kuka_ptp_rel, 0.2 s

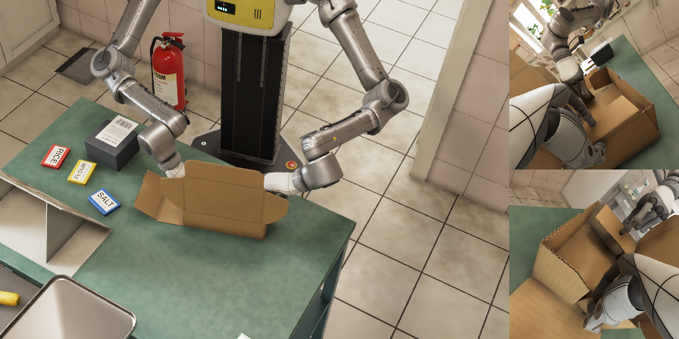R joints 53 21 -51 83 66 -64 -41, 681 33 852, 23 -3 -97, -6 100 -4, 0, tips 19 45 122, 19 58 123, 7 50 66, -11 47 60. L joints 39 50 -30 91 99 -72 -56, 643 246 901, 5 -17 -98, -8 98 -17, 15, tips 16 -33 132, 16 -80 134, 7 -48 68, -11 -46 60. Torso joints 752. Base. Camera 1778 468 2362, -64 -15 -75, -28 96 5

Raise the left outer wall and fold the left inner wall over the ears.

R: PTP_REL {A1 0.01, A2 -0.08, A3 -0.08, A4 0.03, A5 -0.16, A6 -0.01, A7 0.14}
L: PTP_REL {A1 -0.14, A2 0.05, A3 0.11, A4 0.01, A5 0.07, A6 0.00, A7 -0.15}
L: GRIP(0.0)
L: SET_thumb({thumb_x 0.1, thumb_y -1.6, thumb_z -1.2})
L: SET_index({index_x 0.4, index_y 1.9, index_z -0.2})
